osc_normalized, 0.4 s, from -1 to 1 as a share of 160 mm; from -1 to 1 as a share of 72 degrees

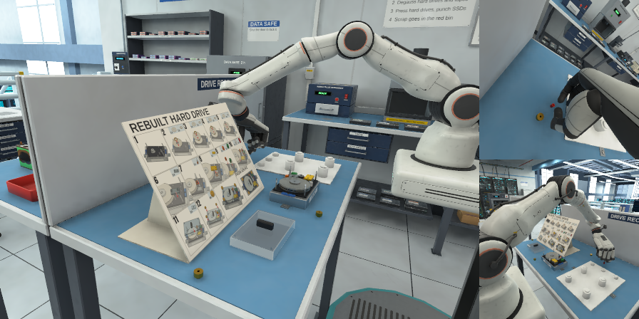R 717 42 20, -2 0 -100, -19 -98 0, 4, tips 24 48 154, 26 85 157, 9 61 106, -14 58 93, -31 55 85. Base. Camera 218 1053 369, 45 -84 -31, -88 -48 4

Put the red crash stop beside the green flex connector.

[0.039, -0.017, -0.008, 0.001, -0.005, 0.017, 0.95, 0.000, 0.000, 0.000, -0.007, 0.000, 0.000, 0.000, 0.000, 0.000, 0.000, 0.000, 0.000, 0.000, 0.000, 0.000, 0.000, 0.000, 0.000]
